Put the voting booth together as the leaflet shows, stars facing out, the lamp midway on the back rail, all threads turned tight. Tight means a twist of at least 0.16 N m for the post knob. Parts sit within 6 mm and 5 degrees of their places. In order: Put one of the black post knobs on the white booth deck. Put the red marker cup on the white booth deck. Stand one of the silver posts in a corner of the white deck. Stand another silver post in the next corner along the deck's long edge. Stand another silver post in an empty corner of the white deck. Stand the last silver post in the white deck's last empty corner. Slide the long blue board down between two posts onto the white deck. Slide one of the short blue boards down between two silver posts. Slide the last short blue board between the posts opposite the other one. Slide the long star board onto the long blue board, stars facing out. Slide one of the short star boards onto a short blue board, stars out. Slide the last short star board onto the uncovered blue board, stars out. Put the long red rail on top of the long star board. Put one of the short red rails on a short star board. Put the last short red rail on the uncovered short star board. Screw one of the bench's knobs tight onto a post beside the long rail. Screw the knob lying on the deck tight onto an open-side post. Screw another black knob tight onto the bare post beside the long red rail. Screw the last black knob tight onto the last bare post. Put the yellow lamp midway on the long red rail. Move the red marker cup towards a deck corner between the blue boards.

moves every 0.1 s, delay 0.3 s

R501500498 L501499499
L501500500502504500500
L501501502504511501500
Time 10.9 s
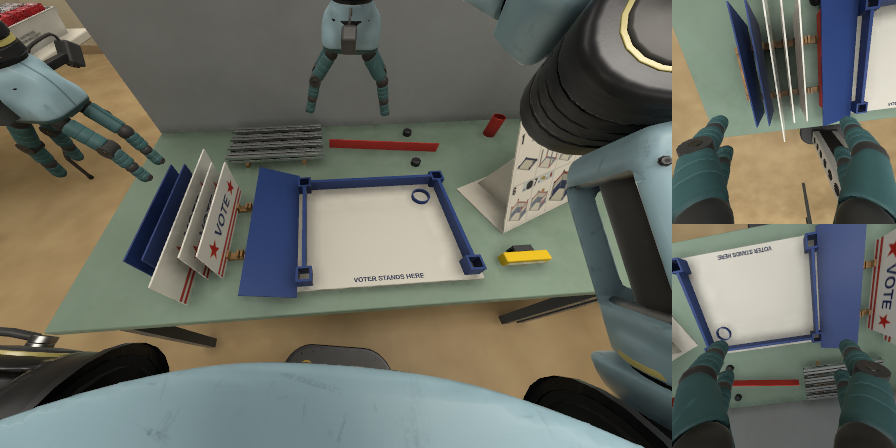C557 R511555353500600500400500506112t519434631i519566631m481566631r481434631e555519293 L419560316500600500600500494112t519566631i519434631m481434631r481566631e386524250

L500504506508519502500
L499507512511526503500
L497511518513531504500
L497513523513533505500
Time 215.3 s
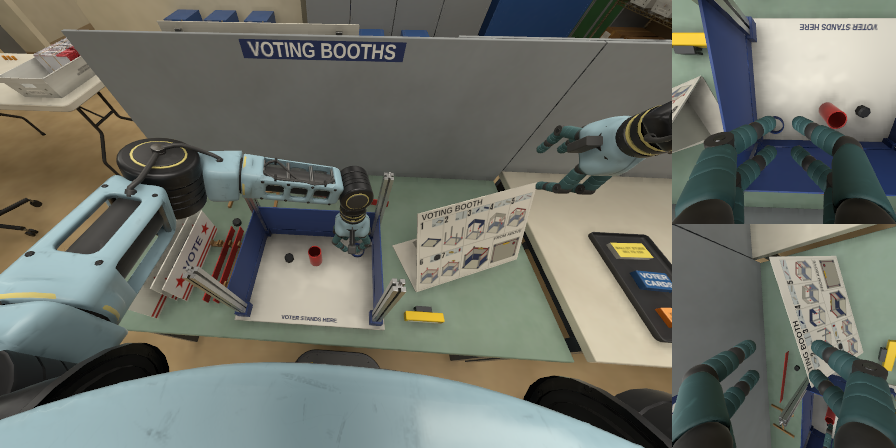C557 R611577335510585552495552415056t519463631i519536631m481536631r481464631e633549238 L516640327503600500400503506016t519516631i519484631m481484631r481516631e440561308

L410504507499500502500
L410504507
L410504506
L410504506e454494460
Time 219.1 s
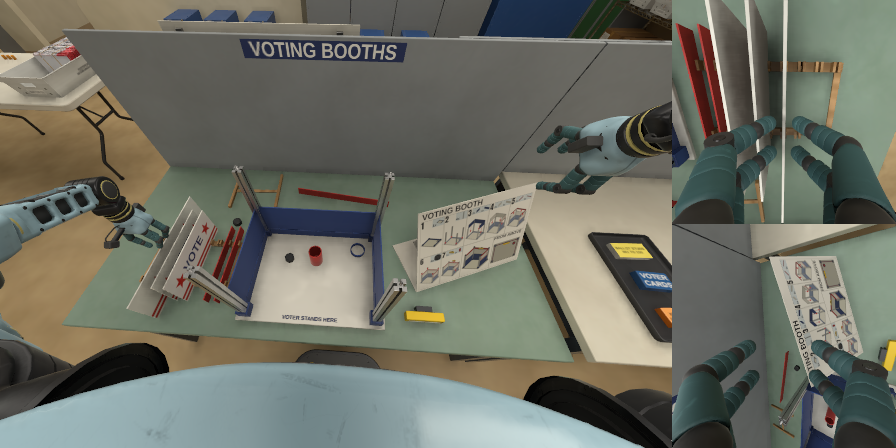C556 R612577335510585552495552415056t519463631i519536631m481536631r481464631e634549238 L365655337499600500400499505016t519516631i519484631m481484631r481516631e388562274

hold
L500504498501500501500
hold
hold
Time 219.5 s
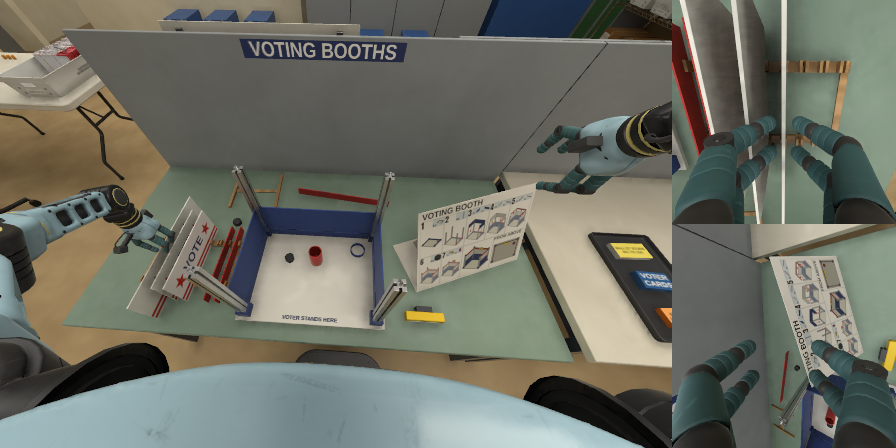C557 R612577335510585552495552415056t519463631i519536631m481536631r481464631e634549238 L365663337500600499400500506016t519516631i519484631m481484631r481516631e392567277

hold
L501499500t500495500i500505500m500505500r500495500
hold
Lt500495500i500505500m500505500
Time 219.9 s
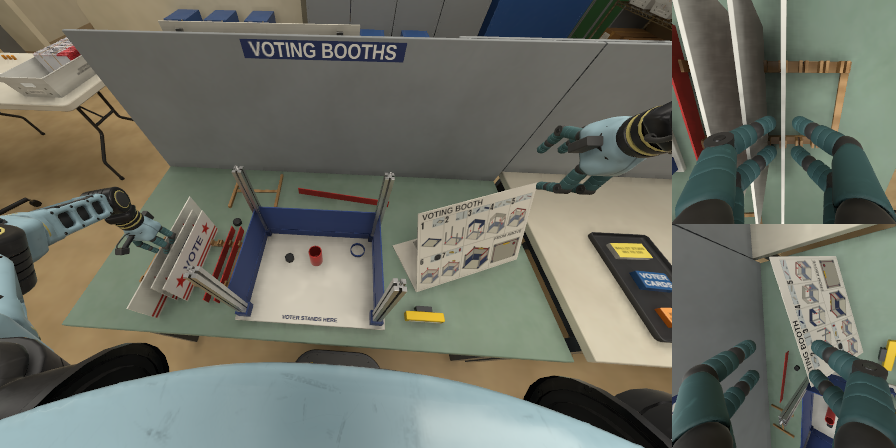C556 R612577335510585552495552415056t519463631i519536631m481536631r481464631e634549238 L365664337499600500400499506016t519516631i519484631m481484631r481516631e392568277

Lt500495500i500505500m500505500r500495500
Lt500495500i500505500m500505500r500495500
Lt500495500i500505500m500505500
Lt500500499i500501500m500501500
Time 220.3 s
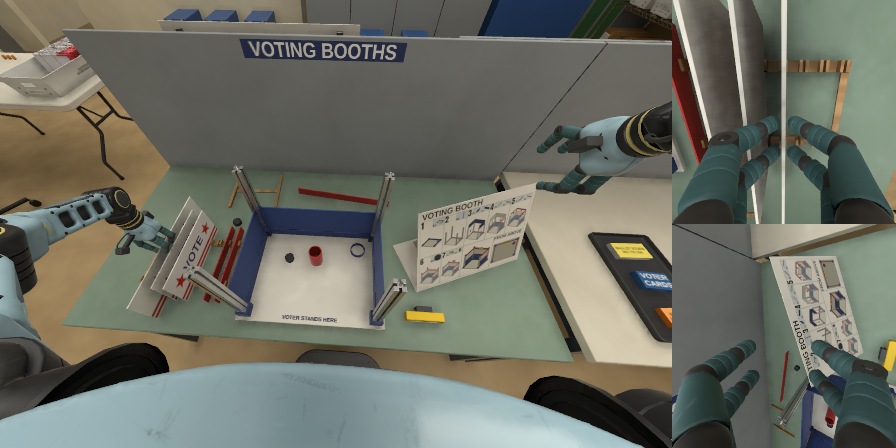C556 R612577335510585552495552415056t519463631i519536631m481536631r481464631e634549238 L365664337499600500400499506007t519511631i519488631m481488631r481512631e392568277

Lt500490495i500516492m500516492r500485492
L500497499t500480488i500530480m500530480r500471481
L500484499t500473482i500539469m500539468r500462469e495487497
L500467499t500474483i500537470m500538470r500463471
L501452499r500464471
L501443498t500475484
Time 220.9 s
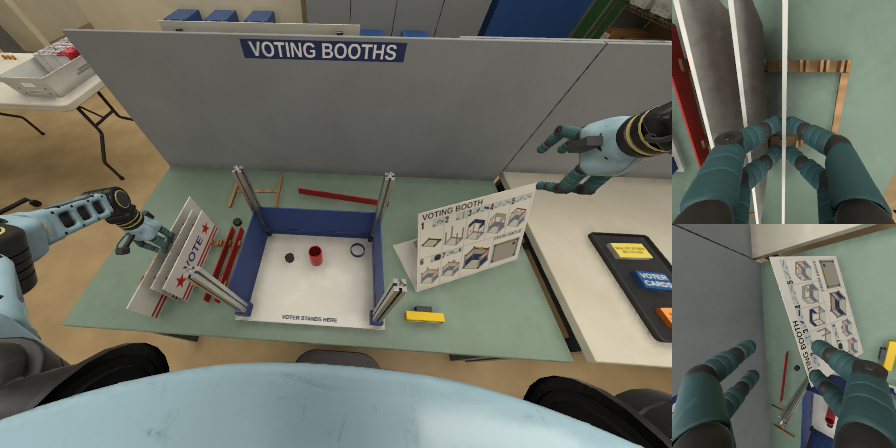C556 R612577335510585552495552415056t519463631i519536631m481536631r481464631e634549238 L365664337499600500400499506000t519507630i519492631m481492631r481507631e392568277

L501439499
L501437499
L501437500499498499500
L504436501499495499500
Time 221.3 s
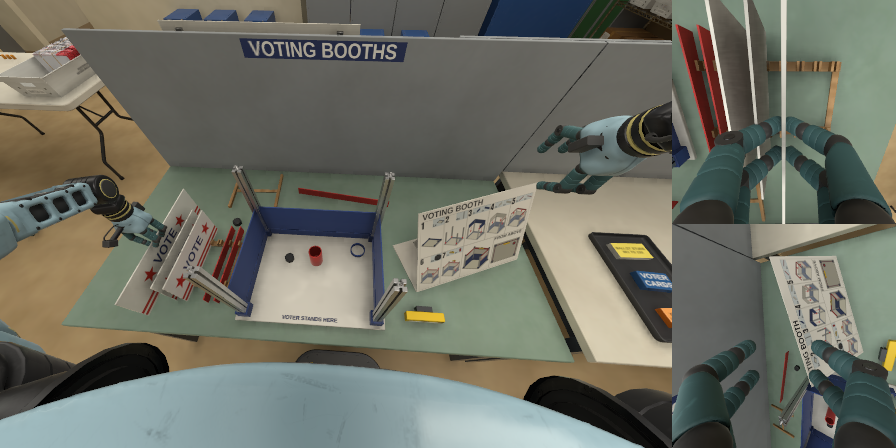C557 R612577335510585552495552415056t519463631i519536631m481536631r481464631e634549238 L365651337499600500400499506000t519506630i519493630m481493630r481507630e387560272

L514432505499488500500
L527429510500480500500
L541430514500474500500
L553433517500471500500e506483512
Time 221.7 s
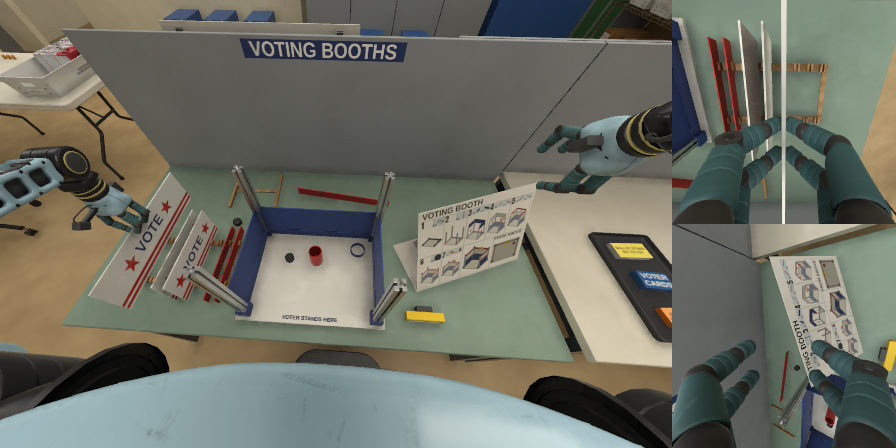C556 R612577335510585552495552415056t519463631i519536631m481536631r481464631e634549238 L365634338499600500400499505000t519506630i519493630m481493630r481507630e384554266

L562439519499471500500
L567443519499472500500
L571447519499473500500
L573449518500474500500
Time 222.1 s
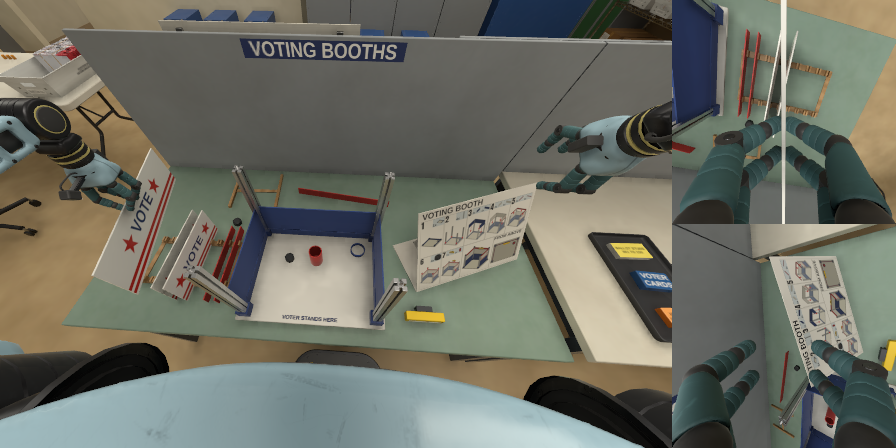C556 R612577335511585552495552415056t519463631i519536631m481536631r481464631e634549238 L376610342499600500402499480000t519506630i519493630m481493630r481506630e384550265

L575452518500474500500
L577455517500475499500
L578458517500476499500e531477536
L579460516500477499500e536475536
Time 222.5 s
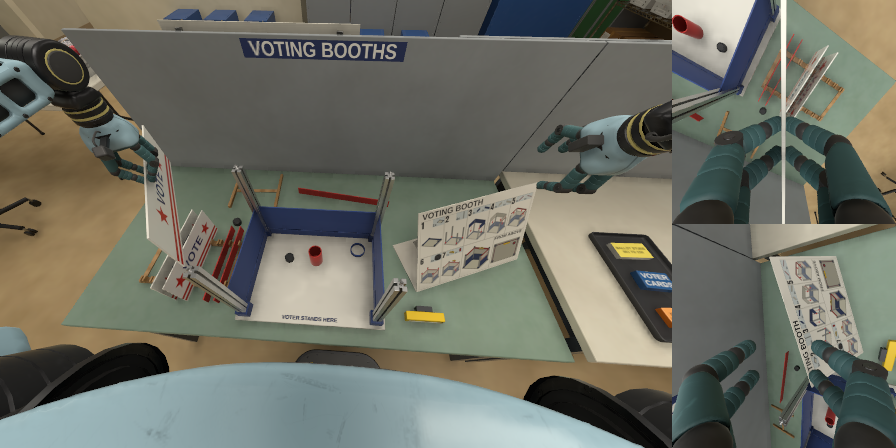C557 R612577335511585552495552415056t519463631i519536631m481536631r481464631e634549238 L397592348498600499413498452000t519506630i519493630m481493630r481506630e387544273

L580461515500477499500e541475536
L581463514501477498500e545477535
L582465514501477498500e550479533
L583468513501478498500e555480531
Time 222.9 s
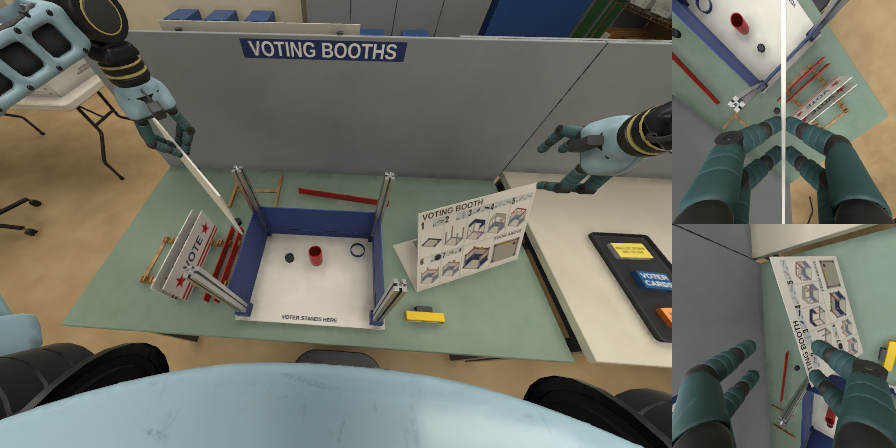C557 R612577335511585552495552415056t519463631i519536631m481536631r481464631e634549238 L422579354499600499429498430000t519506630i519493630m481493630r481506630e396538284

L583471513500478497500e561482529
L584475512500477497500e566485526
L585480512500476497500e571488522
L584487510500476497500
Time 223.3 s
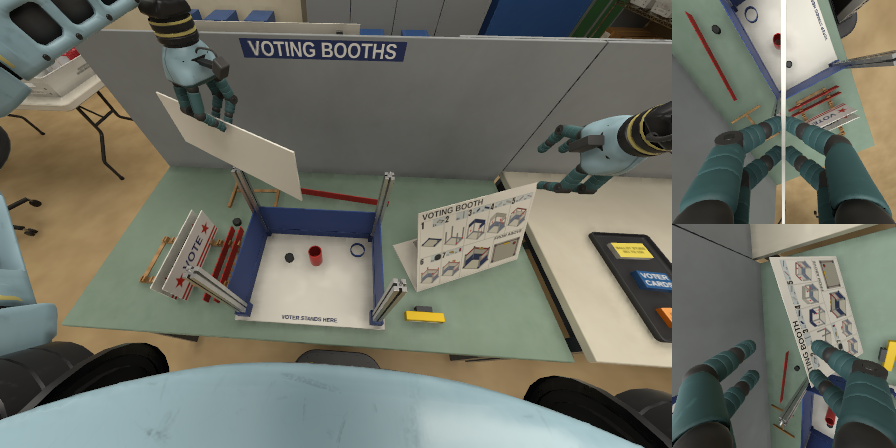C557 R612577335511585552495552415056t519463631i519536631m481536631r481464631e634549238 L448567360500600499449499414000t519506630i519493630m481493630r481506630e411530295

L574503508500475497500t500476485
L560519506500477497500
L537530503500483498500
L518532501
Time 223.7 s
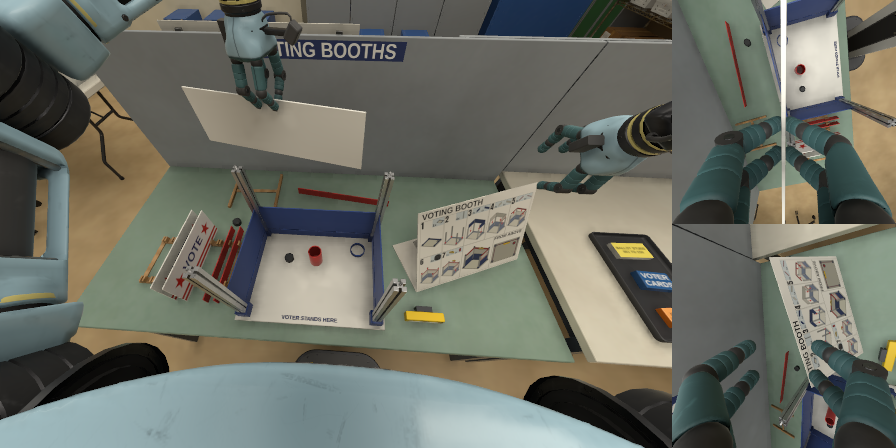C557 R612577335510585552495552415056t519463631i519536631m481536631r481464631e634549237 L475561364503600499473499404000t519506630i519493630m481493630r481506630e432526302

L504524499
hold
hold
hold
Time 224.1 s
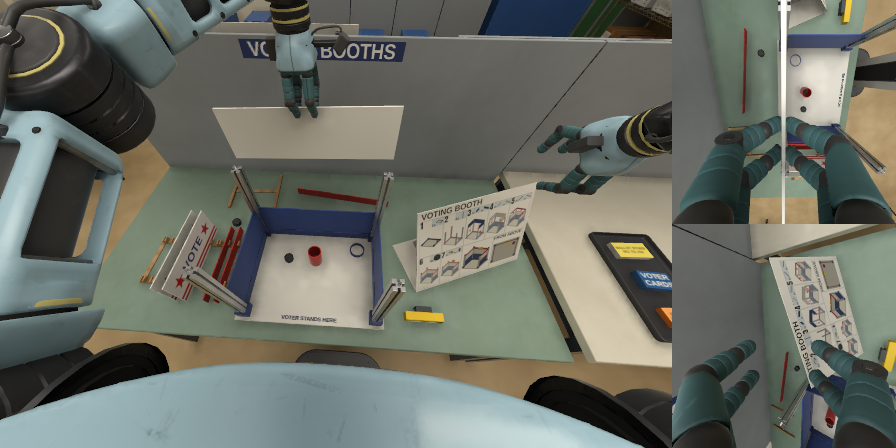C557 R611577335510585552495552415056t519463631i519536631m481536631r481464631e633549237 L490568366505600499494499400000t519506630i519493630m481493630r481506630e443529305

hold
L499500499
L498503499501500499500
L497509498502500499500
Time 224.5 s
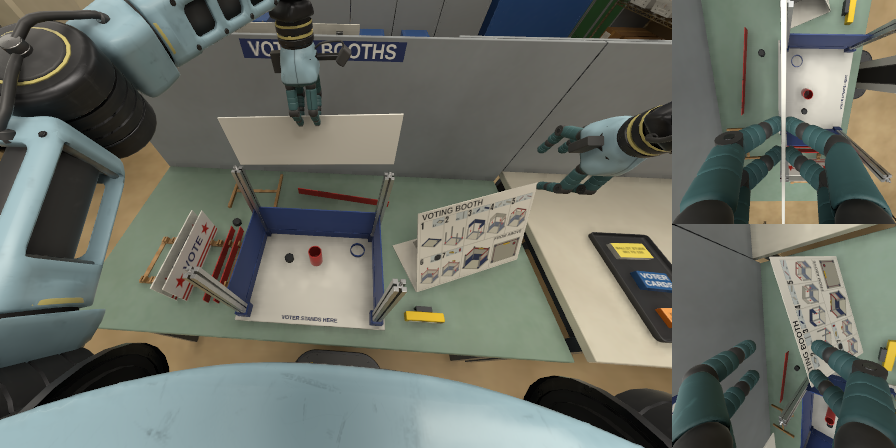C557 R612577335510585552495552415056t519463631i519536631m481536631r481464631e634549237 L491571366505600499494499400000t519506630i519493630m481493630r481506630e442531306

L496514497503500499500
L496516497502500499500e488505499
L495514498e492503499
L494508499
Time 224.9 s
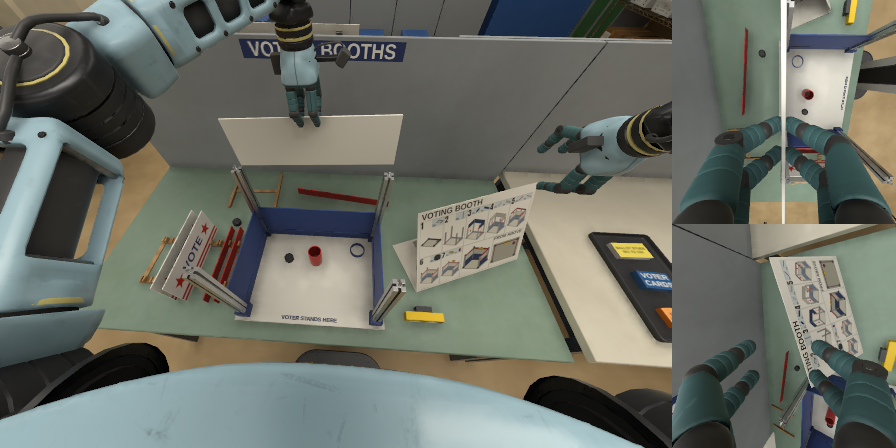C557 R612577335510585552495552415056t519463631i519536631m481536631r481464631e633549237 L490572366506600500494500400000t519506630i519493630m481493630r481506630e441531306

L493503499
L494500498
L495500497500499500500
L496499496
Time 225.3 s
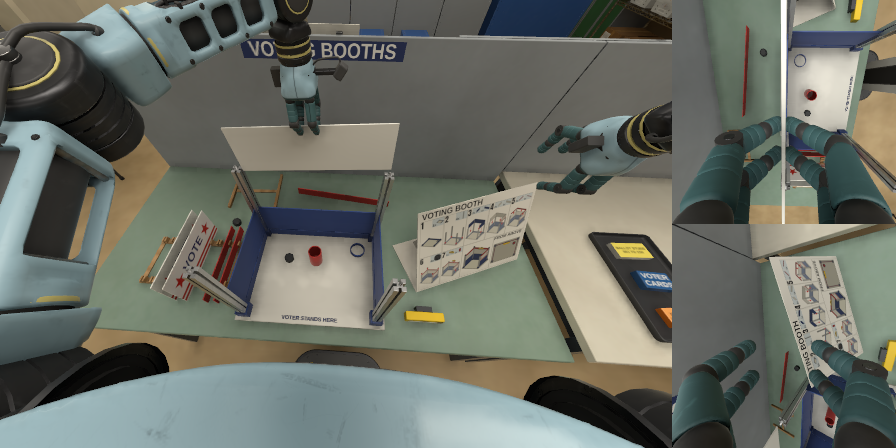C557 R612577335510585552495552415056t519463631i519536631m481536631r481464631e634549237 L490577366506600502494502400000t519506630i519493630m481493630r481506630e438532306

L497499496
L497499496500499500500
L497499497
L497499498
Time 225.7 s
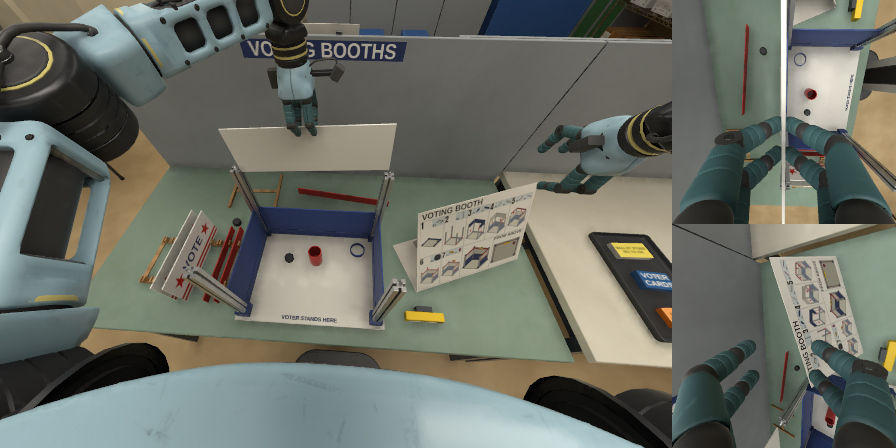C557 R612577335510585552495552415056t519463631i519536631m481536631r481464631e634549237 L488577366507600502495502400000t519506630i519493630m481493630r481506630e436532305

L496499499
L496499500
L495500500500501500500
L495502500500501501500
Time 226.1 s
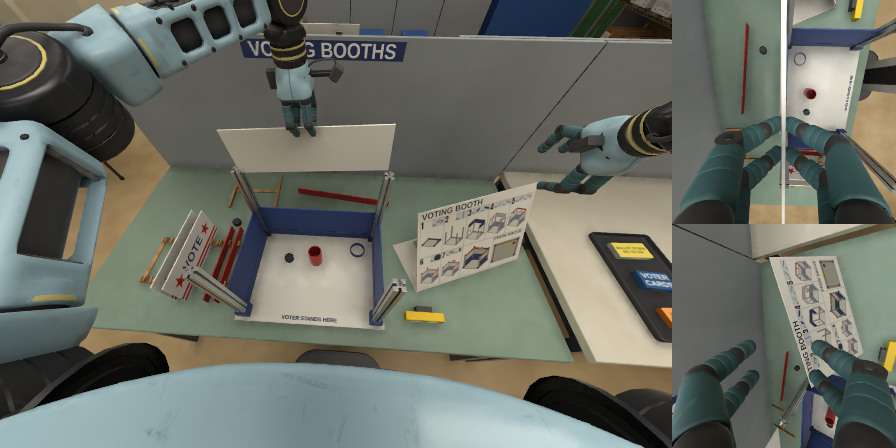C557 R612577335510585552495552415056t519463631i519536631m481536631r481464631e634549237 L488577365506600502496502400000t519506630i519493630m481493630r481506630e435532305

L496504499501501502500
L498506499501500503500
L501507498501500504500
L503507498500500504500
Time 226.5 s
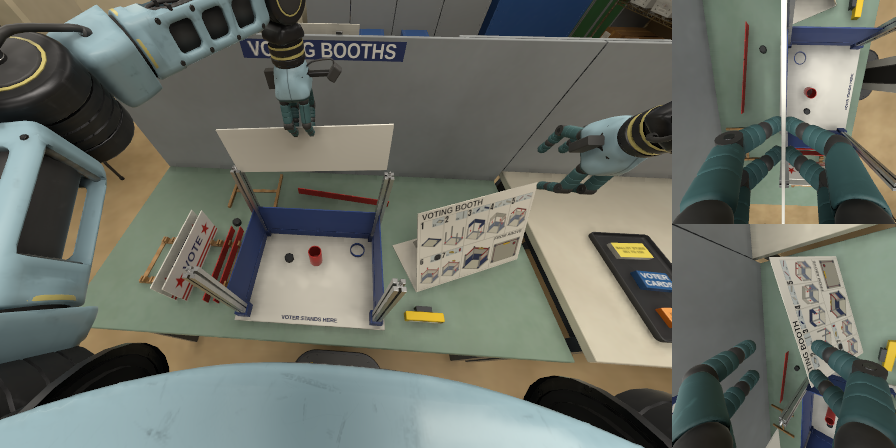C557 R612577335510585552495552415056t519463631i519536631m481536631r481464631e634549237 L487578366506600502495502400000t519506630i519493630m481493630r481506630e435532305

L504505498500500503500
L504503498500500502500
L504501498
Lt500477486i500537470m500537469
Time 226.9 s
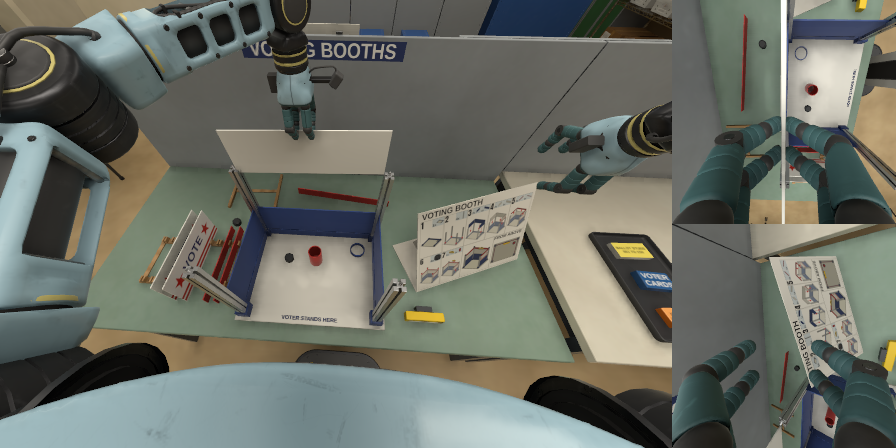C557 R612577335510585552495552415056t519463631i519536631m481536631r481464631e634549237 L487580366502600502495502400000t519506630i519493630m481493630r481506630e436533306

L501499497
L501499496500501500500
hold
L500499496
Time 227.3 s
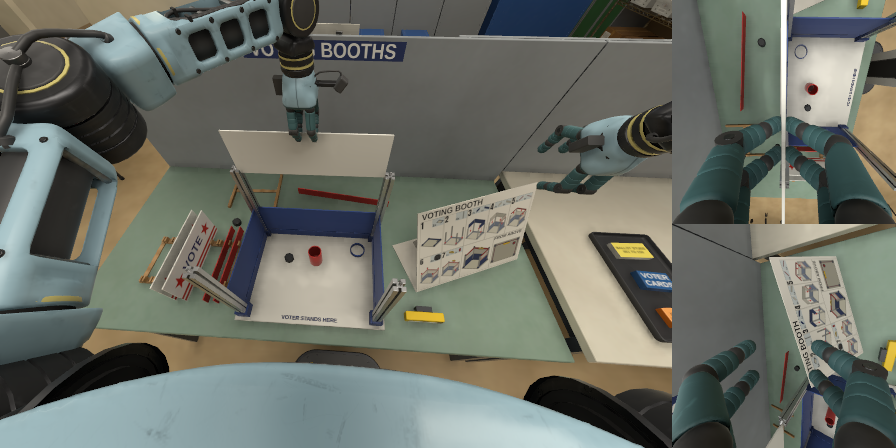C557 R612577335510585552495552415056t519463631i519536631m481536631r481464631e634549237 L488581365500600502495502400000t519506630i519493630m481493630r481506630e438533306

L500499497500501500500
L500499497
L500499498
L500500499
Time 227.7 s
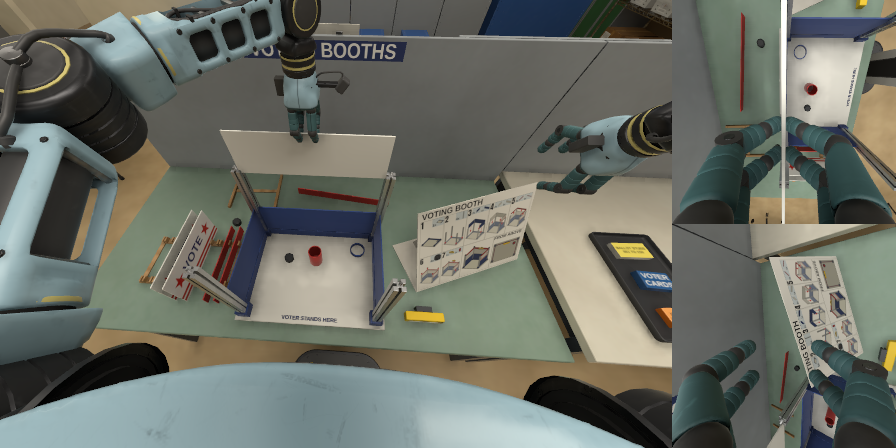C557 R612577335510585552495552415056t519463631i519536631m481536631r481464631e634549237 L489581365500600502494502400000t519506630i519493630m481493630r481506630e438533306

L500502500500499500500
L500504500
L499504499
L499503499
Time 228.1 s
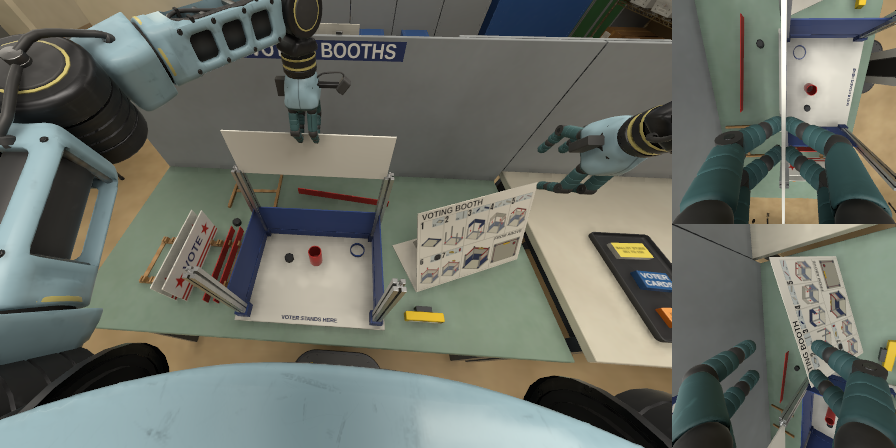C557 R612577335510585552495552415056t519463631i519536631m481536631r481464631e634549237 L489581365500600502493502400000t519506630i519493630m481493630r481506630e438533306

hold
hold
hold
hold
